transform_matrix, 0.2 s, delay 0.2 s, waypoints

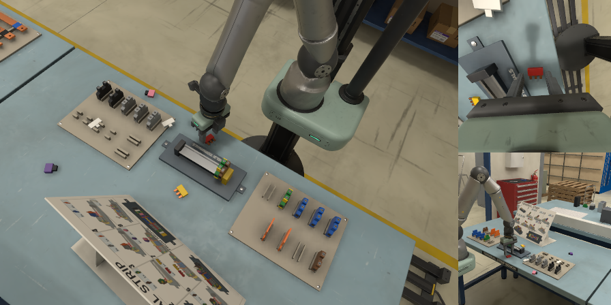R 340 -173 26, 0 0 -100, -97 25 0, 44. Base. Camera 816 75 840, -48 -17 -86, -51 85 12
matrix: -0.252 -0.968 0.002 0.340 -0.968 0.252 -0.002 -0.173 0.001 -0.002 -1.000 0.026; gripper: 0.044
base: 0.000 0.000 0.000

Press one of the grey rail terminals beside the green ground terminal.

matrix: -0.151 -0.989 0.003 0.362 -0.989 0.151 -0.003 -0.243 0.002 -0.004 -1.000 0.068; gripper: 0.053
